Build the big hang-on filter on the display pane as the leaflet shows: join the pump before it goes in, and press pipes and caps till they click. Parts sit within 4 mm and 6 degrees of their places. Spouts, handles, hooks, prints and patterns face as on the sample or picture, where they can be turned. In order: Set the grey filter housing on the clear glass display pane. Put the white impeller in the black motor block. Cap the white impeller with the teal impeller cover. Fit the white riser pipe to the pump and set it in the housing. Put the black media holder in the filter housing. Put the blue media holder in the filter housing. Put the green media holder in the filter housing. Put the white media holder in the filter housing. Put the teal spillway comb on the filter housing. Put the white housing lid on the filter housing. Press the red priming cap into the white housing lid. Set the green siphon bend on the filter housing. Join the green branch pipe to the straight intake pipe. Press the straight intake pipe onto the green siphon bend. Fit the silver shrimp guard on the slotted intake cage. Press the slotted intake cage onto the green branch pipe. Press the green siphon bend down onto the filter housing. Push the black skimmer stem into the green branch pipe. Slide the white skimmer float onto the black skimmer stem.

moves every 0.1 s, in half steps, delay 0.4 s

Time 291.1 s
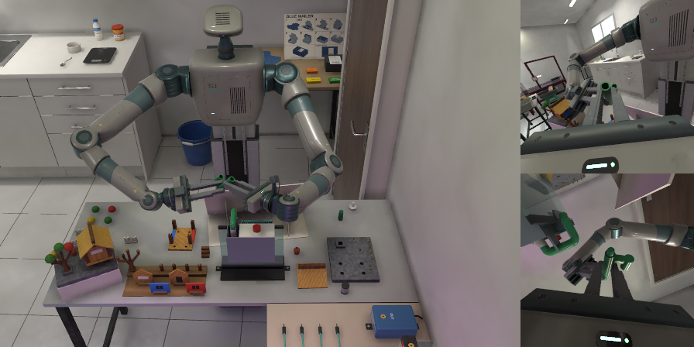C540 R460781569598483509484451586020e330759609 L464775566423512563564510576019e555784598

R490500502 L504506504500498494500
R480504500 L506514504500494486500
R468508497498500502500 L510524504503490478500e532484507
R464514495494500506500 L514532506503486468500e544480511
R468522491486502512500 L518540506503482462500
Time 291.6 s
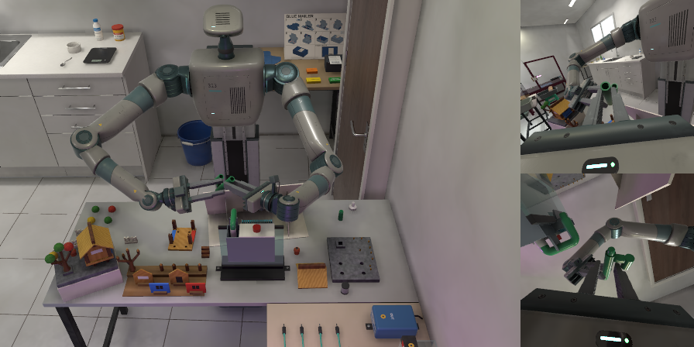C540 R459781568598483509484451586033e329759609 L464775566423512563564510576019e555783598

R478530487480502518495 L520544506501478458500
R492536484471502523500 L520546506501476456500
R502538480467502527500 L522548507501474456500
R509542478465502529500 L522548505501472458500
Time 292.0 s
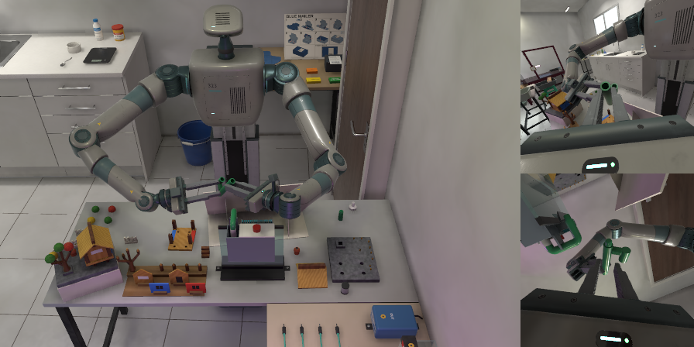C540 R454783568598485509485452587033e327758611 L465779567422521559560501580019e562781599

R511542478465502531500 L522548505501472460500
R513544476465502531500 L522548505499470460500
R513542476465502531500 L522546505497468462500
R513542476465502529500 L524546505495466462500
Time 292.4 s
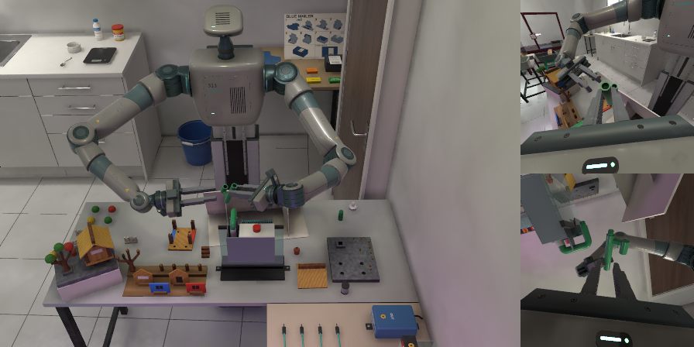C540 R453788565600496509490463592028e327755610 L467786567422537550550489586019e568778602

R514538480467502527500 L524546503495464466500
R516534484473502523500 L524546503493462468500
R518526488480502518500 L522544501491460470500
R520518492488500512500 L522542501489460474500
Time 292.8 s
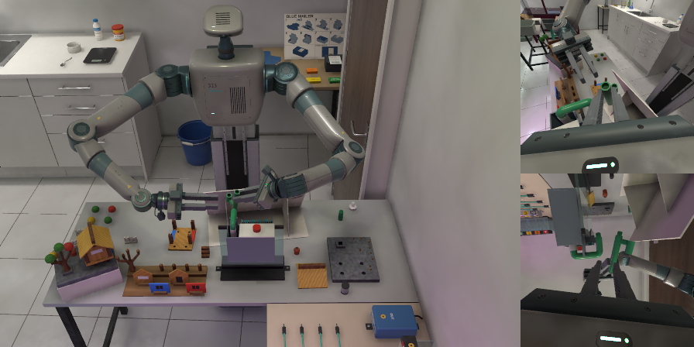C540 R455796560598516507496482598028e330748607 L471795567426557535528479594019e579773606

R518512496492500506500 L524542501489458476500
R514508500 L524542501486456480500
R510504502 L524542501484456486500
L522540499482454492500
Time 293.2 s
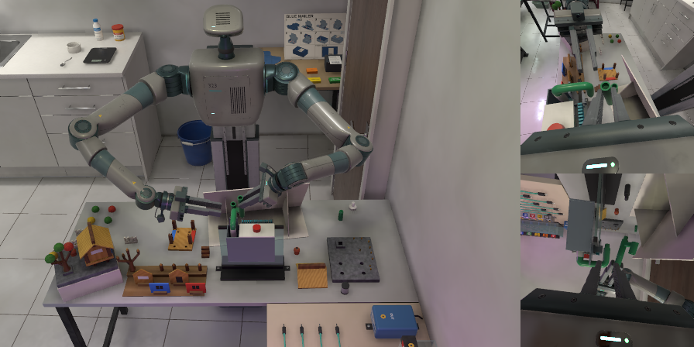C540 R457801558596529503498496600028e333745604 L475803567432571518504480598019e586770610

L520538498480456498500
L518536498480456504500
L510538496482462510500
L498542492484468514500
